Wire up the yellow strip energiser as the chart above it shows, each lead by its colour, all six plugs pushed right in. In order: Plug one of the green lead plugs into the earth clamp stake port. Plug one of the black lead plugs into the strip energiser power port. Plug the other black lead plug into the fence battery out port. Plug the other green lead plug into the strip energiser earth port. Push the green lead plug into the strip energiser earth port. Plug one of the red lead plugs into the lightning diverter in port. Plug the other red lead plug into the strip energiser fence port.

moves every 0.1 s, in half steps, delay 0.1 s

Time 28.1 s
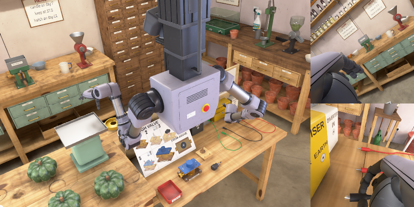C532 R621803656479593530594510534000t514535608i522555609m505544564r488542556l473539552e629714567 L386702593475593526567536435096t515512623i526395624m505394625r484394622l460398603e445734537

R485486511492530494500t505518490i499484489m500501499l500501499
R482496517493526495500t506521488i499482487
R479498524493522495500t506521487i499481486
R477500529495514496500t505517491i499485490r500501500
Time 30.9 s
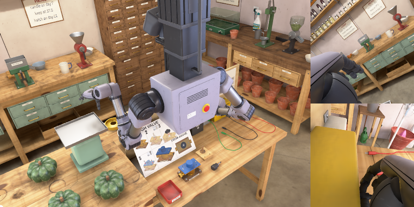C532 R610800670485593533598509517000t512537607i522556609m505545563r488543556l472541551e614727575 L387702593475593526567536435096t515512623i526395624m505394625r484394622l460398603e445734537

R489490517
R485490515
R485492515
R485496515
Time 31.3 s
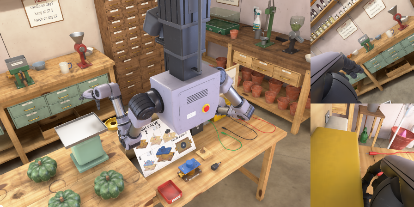C532 R610800670485593533598509517000t512538607i522556609m505545563r488543556l472541551e614727576 L387702593475593526567536435096t515512623i526395624m505394625r484394622l460398603e445734537

hold
hold
R489496511t508514492i499484489
R494498504t503505498i500494497
R497498501t500499500i500499500
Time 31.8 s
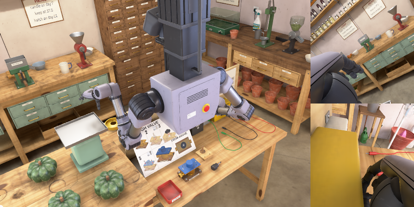C532 R610800670485593533598509517000t512538607i522556609m505545563r488543556l472541551e614727575 L387702593475593526567536435096t515512623i526395624m505394625r484394622l460398603e445734537

R501500498i500501500
Rt500499500
R502498496
R506482492t500497500i500502500
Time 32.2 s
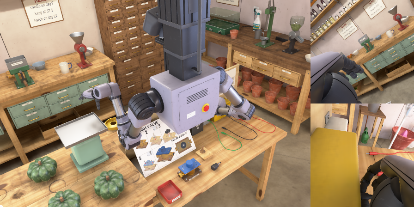C532 R610800670485593534598510518001t512536607i522558609m505545563r488543556l472541551e615726575 L386702593475593526567536435096t515512623i526395624m505394625r484394622l460398603e444734537

R511464483t501492501i500506500m500499503r500499503l500499502
R516450472500498500500t503492501i501508500m500499507r500499505l500499504
R517448459499494502500i501506500m500499509r500499505l500499504
R510466439501488503500i500502500r500499506l500499504
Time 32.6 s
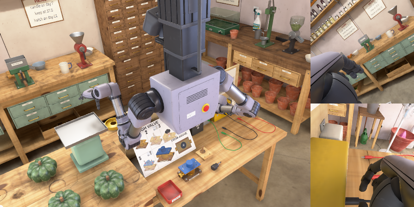C532 R613792665484593534598510519010t514528608i523565609m505543567r488542559l472540554e629714573 L386702593475593526567536435096t515512623i526395624m505394625r484394622l460398603e444734536

R505488420501480503500t501499500m500500505r500499505l500499504
R499508409501474503500r500499504l500499503
R498518410499474502500l500499503
R498532421499478502500
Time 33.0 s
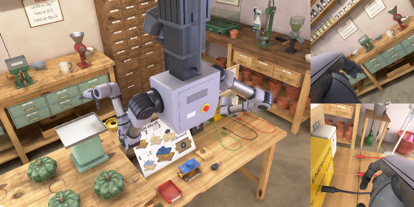C532 R613790648479592532594510534012t515527608i523565609m505543574r489540565l473539558e638701563 L386702593475593526567536435096t515512623i526395624m505394625r484394622l460398603e444734536

R499546435501482503500l500499501
R499546456501488503500
R499536476
R501520492500498500500
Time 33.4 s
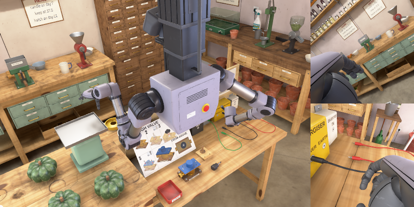C532 R612799635474592529589511544012t515527608i523565609m505543574r489540565l473538560e634706552 L386702593475593526567536435096t515512623i526395624m505394625r484394622l460398603e444734537

hold
hold
hold
hold
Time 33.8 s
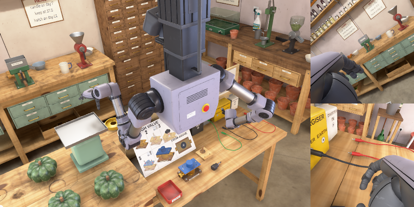C532 R613800635474592529589511544012t515527608i523565609m505543574r489540566l473538559e634706551 L386702593475593526567536435096t515512623i526395624m505394625r484394622l460398603e445734537

hold
R484512513500506500500
R467528523500510500500
R462540523500510500500
R474542515501508498500
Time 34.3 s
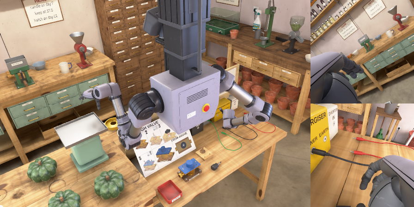C532 R608804638475592530591512540012t515527608i523565609m505543574r489540566l473538559e625717550 L386702593475593526567536435096t515512623i526395624m505394625r484394622l460398603e445734537

R489540506
R496534500
R500520500
hold
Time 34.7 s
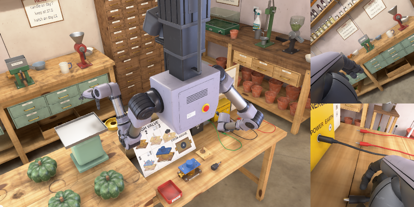C532 R606812639477592531592511538012t515527608i523565609m505543574r489540566l473538559e618723550 L386702593475593526567536435096t515512623i526395624m505394625r484394622l460398603e445734537

R500502500
Ri500501501
Rt501502500i500499501
Rt501505500i500496501
Rt500505500
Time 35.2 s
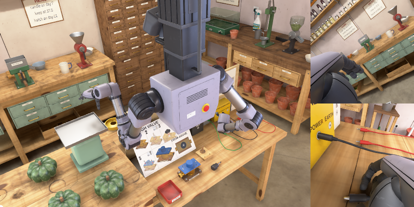C532 R606812640477592531592510538011t515528608i522564609m505543574r489540566l473538559e617723550 L386702593475593526567536435096t515512623i526395624m505394625r484394622l460398603e445734537

Ri500495500
Rt500502500i500495500
Rt500502500i499495500
Rt500502500i499496500
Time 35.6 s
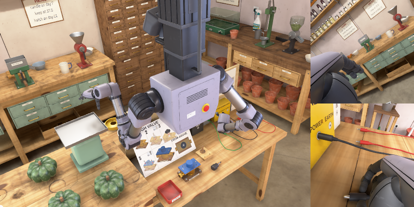C532 R606812640477592531592510538004t515532608i522558609m505543574r489540566l473538559e617723550 L386702593475593526567536435096t515512623i526395624m505394625r484394622l460398603e445734537

Rt500499500i500500501
Rt501507497i499493496m500500499r500500499l500500499
Rt502516492i499486490m500500497r500500497l500500497
Rt504522488i499481486
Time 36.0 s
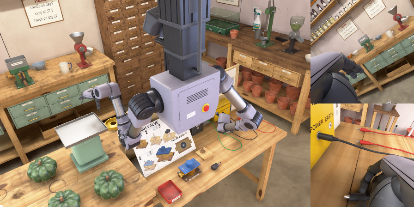C532 R606812640477592531592510538002t515533608i522557609m505543574r489540565l473538559e618723550 L386702593475593526567536435096t515512623i526395624m505394625r484394622l460398603e445734537

Rt503517492i499486491m500500497r500500497
Rt503513494i499488494m500500497r500500497l500500498
Rt502509497i499492497m500500497l500500498
Ri499491496m500500497r500500497l500500498
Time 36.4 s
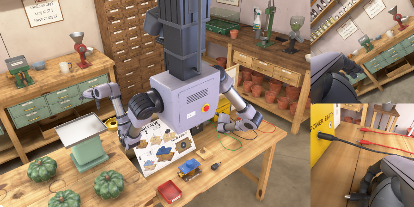C532 R606813640477592531592511538000t514535607i522555608m505543570r489540562l473538556e617723550 L386702593475593526567536435096t515512623i526395624m505394625r484394622l460398603e445734537

R500498500t503513494i499488493m500500497r500501497l500500498
R499478497499502502500t504515492i499486491m500500497l500501498
R497454497497504503500m500500497r500501498l500501498
R496432494497504503500t503510495i499491495m500500497r500501498l500501498
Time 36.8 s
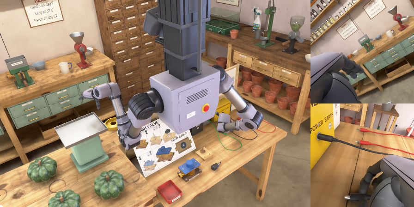C532 R606811639476592531592511537000t514535608i522555609m505543566r488541558l473538554e619722550 L386702593475593526567536435096t515512623i526395624m505394625r484394622l460398603e445734537

R490420492495504502500m500501498l500501498
R473426480491506505500t504513494i499488493r500501499
R451438471489510506500t504515492i499486491m500501499l500501499
R432462459486512507500t505518490i499484489
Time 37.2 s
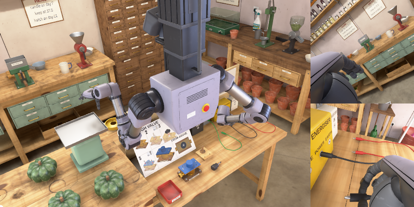C532 R603795637475593528593515533000t514535608i522555609m505544563r488542556l472539551e629712551 L386702593475593526567536435096t515512623i526395624m505394625r484394622l460398603e444734537

R422488453485512509500t505520489i499483488l500501500
R415498450485512509500t506522487i499481486
R414498452485512509500
R414500452484514508500
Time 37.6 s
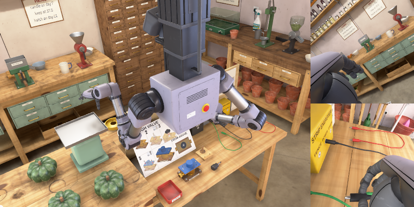C532 R587790627472594522595523523000t514535608i522555609m505545563r488543556l472540551e617721542 L386702593475593526567536435096t515512623i526395624m505394625r484394622l460398603e445734537

R417504455484512507500
R427522468486512507500
R437540485488510508500t506519489i499482488
R458544509491506505500t506517490i499484489
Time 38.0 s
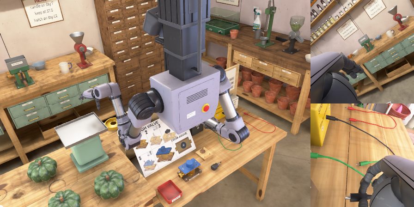C532 R567793617468594513595531509000t513536608i522555609m505545562r488543556l472540551e588734533 L386701593475593526567536435096t515512623i526395624m505394625r484394622l460398603e445734537

R470540525495504502500t505512494i499488493m500501499r500501499l500501499
R477526529t505509496i499491495
R480512528
R489502517l500499500
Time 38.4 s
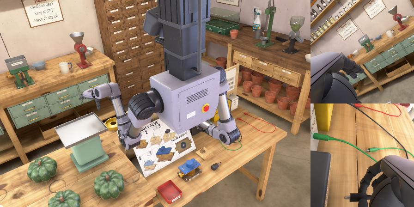C532 R561800622466594511594533506001t514535608i522555609m505546562r488544555l472541550e581738539 L386702593475593526567536435096t515512623i526395624m505394625r484394622l460398603e445734537

Rm500499501
Rt503510495
Rr500500501
R500500500501500503500
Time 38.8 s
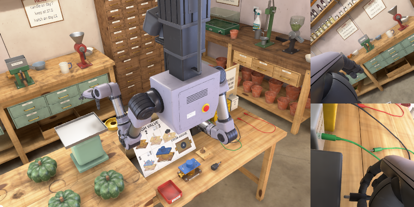C532 R560800623466594511594533506001t515534608i522555609m505545562r488544555l472540550e581738540 L386702593475593526567536435096t515512623i526395624m505394625r484394622l460398603e445734537

R499500502507494505500
R498500506512486507500
R496500505510486506500
R495500507507492505500t503511494i499490494
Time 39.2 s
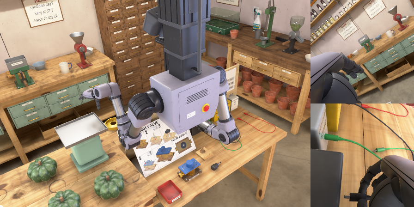C532 R559800624462592514592536514001t515534608i522555609m505545563r488544556l472540550e583737537 L386702593475593526567536435096t515512623i526395624m505394625r484394622l460398603e445734537

R494500508505496504500t503510495i499491495
R495500507
R495500507
R492500508
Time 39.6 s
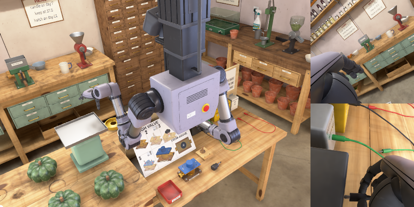C532 R558800625460590515591538517001t515534608i522555609m505545563r488544556l472540550e583737538 L386702593475593526567536435096t515512623i526395624m505394625r484394622l460398603e445734537

R491498511
R488496513t504513493i499489493
R486492514t505515492i499487491
R485492515t506517491i499485490
